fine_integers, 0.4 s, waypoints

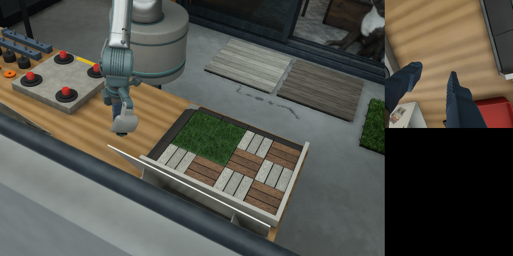R 461 390 112, -8 -21 -98, 30 93 -22, 53. Base. Camera 963 1145 919, -55 -48 -68, -71 70 8
46103,38963,11182,-4793,-30403,3358,5267,0,0,0

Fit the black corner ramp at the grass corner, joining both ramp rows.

51911,38114,11271,6058,-30944,2428,5266,2,10,1
